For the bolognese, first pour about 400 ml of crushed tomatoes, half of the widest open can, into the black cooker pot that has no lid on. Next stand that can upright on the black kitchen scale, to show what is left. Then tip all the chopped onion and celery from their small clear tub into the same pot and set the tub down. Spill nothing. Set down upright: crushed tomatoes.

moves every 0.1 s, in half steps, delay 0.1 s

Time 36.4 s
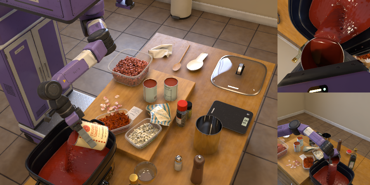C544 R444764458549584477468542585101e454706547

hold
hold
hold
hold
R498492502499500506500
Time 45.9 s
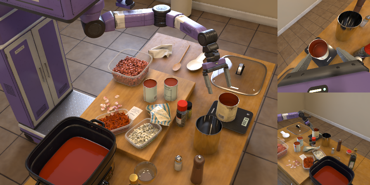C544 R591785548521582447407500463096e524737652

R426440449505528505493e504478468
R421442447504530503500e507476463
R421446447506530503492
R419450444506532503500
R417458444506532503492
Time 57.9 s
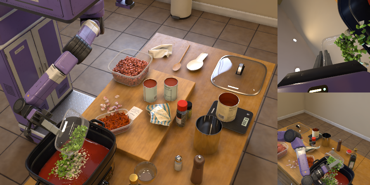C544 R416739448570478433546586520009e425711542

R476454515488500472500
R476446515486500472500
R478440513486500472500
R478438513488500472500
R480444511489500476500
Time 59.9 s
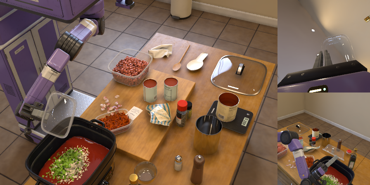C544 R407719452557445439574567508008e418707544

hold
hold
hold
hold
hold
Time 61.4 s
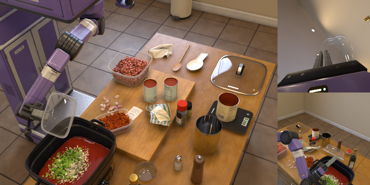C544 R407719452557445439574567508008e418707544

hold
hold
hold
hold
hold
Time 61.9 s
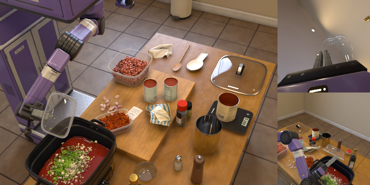C544 R407719452557445439574567508008e418707544

hold
hold
hold
hold
hold
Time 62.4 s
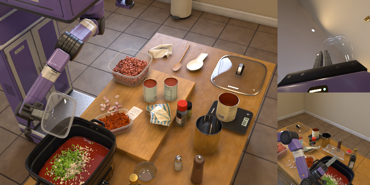C544 R407719452557445439574567508008e418707544

hold
hold
hold
hold
hold
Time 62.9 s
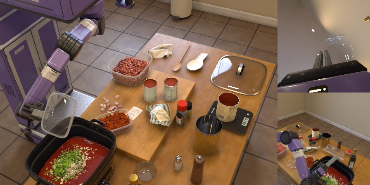C544 R407719452557445439574567508008e418707544

hold
hold
hold
hold
hold
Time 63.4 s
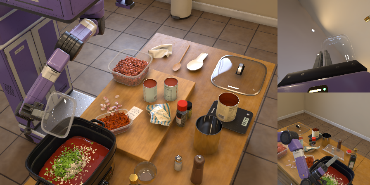C544 R407719452557445439574567508008e418707544

hold
hold
hold
hold
hold
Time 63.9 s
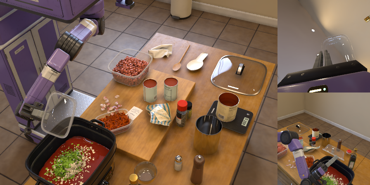C544 R407719452557445439574567508008e418707544

hold
hold
hold
R504508501501500506500
R510522497504500513500
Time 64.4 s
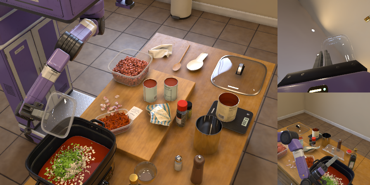C544 R407720452558446439573568508008e418708544

R519544495509500519500
R525562491514500528500
R532574488517500537500
R536576487519500541500
R538566485520500543500
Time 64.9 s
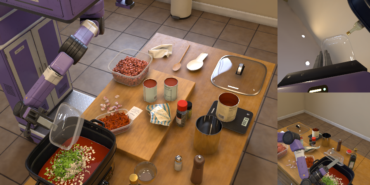C544 R415738449570473433550585518008e423712542

R539548483520502543500
R541524483520502543500
R543506484519500541500
R543498484519500541500
R543500484520500543500
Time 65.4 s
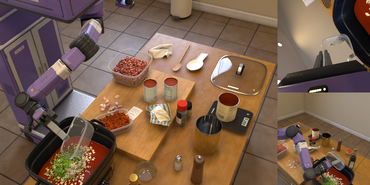C544 R426745444572515432514593535008e438707544

R541498483520500543500
R540500485518500543500
R545502494518500543500e565500513
R552502507518498543500e573506514
R560504520517494541500
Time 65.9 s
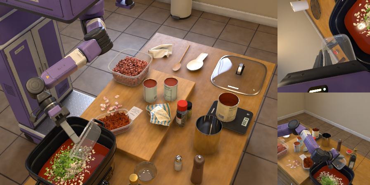C544 R439747441558555439476582551008e455704547

R563502529515494540500
R566504533514492542500
R566504535516492545500
R568506538516492543500
R571508540514490542500
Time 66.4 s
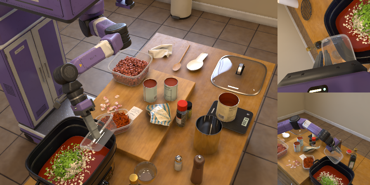C544 R457748450533582453443557559008e475705556

R573512540514490542500
R577512541514490544500
R579516541512488544500
R583518542510488542500
R585522544511488540500
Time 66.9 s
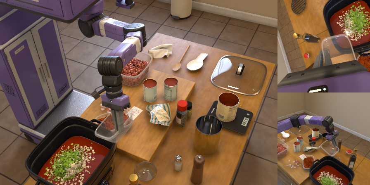C544 R478753461500594465420521556008e493712566

R583528544511486540500
R572546536508488533500
R557564528505492525500
R536584519504494515500
R519598509503496506500
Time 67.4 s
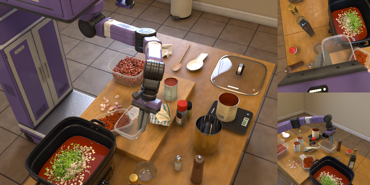C544 R496769470477593470413494548008e503725573

R506604503
R500604502
R499602506498502500500
R501596510498504500500
R504576529500514500500e513552524
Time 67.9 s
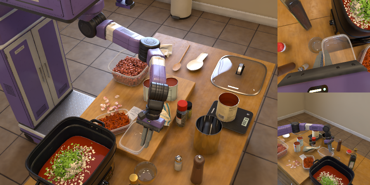C544 R497798471476593471413493549008e506742576

R506554545500522500500e518546531
R508534547500522500500e519530535
R504522541500520500500
R504512531502514500500
R501508520502510500500
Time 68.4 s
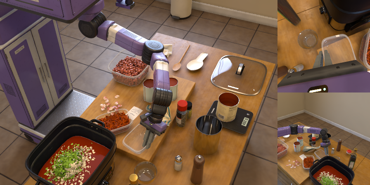C544 R499808481472592475423494564008e510749583

hold
hold
hold
hold
hold
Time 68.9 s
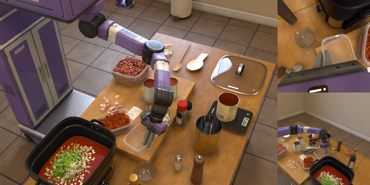C544 R499809483471593476425493566008e510750584

hold
hold
R498498500500500500522
hold
hold
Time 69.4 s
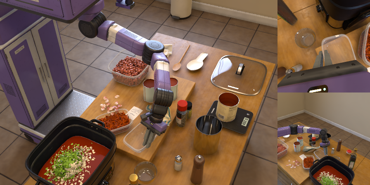C544 R499809483471593476425493566027e510750583

R500496502
hold
hold
R500490500
R502476500
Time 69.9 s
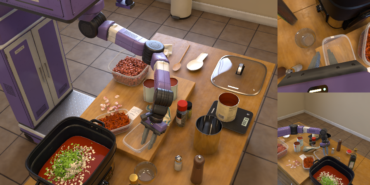C544 R499809483471593476425493566030e510750583

R504456503500500500503
R507432505
R509412505500500500535
R506400503
R502398502500500500540
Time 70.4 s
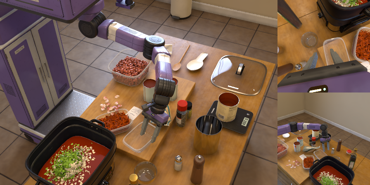C544 R501790483471593476425493566065e511739583

R500406502500500500533
R500424500500500500524
R498448500
R498470502
R498486502
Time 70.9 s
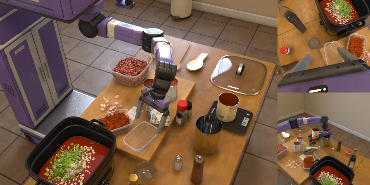C544 R501772483471593476425493566110e510729582

hold
hold
hold
hold
hold
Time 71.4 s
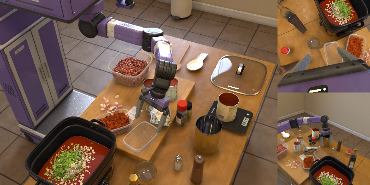C544 R501772483471593476425493566110e510729582

hold
hold
hold
hold
hold
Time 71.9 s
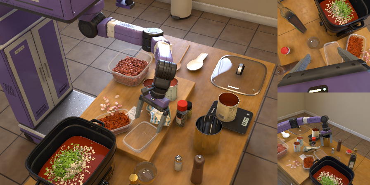C544 R501772483471593476425493566110e510729582

hold
hold
hold
hold
hold
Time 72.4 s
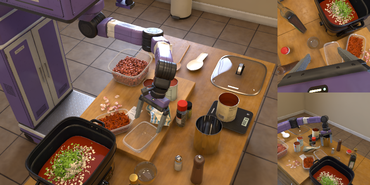C544 R501772483471593476425493566110e510729582

done
